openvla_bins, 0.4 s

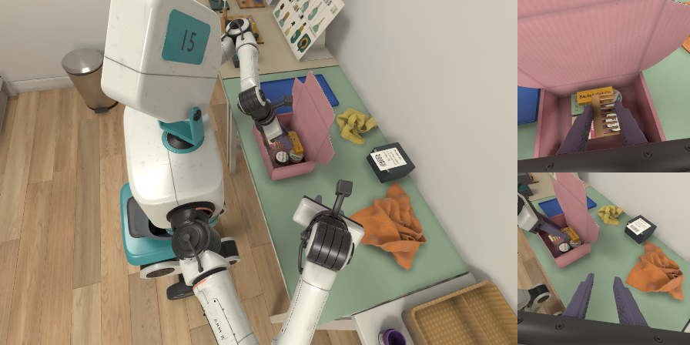R 170 81 664, 24 -13 96, 88 45 -16, 38. L 100 -117 944, 46 31 83, 26 85 -46, 43. Base. Camera 844, 10 -50 -86

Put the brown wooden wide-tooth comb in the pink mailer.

128 128 128 128 128 128 75 126 158 154 130 126 125 65 128 128 128
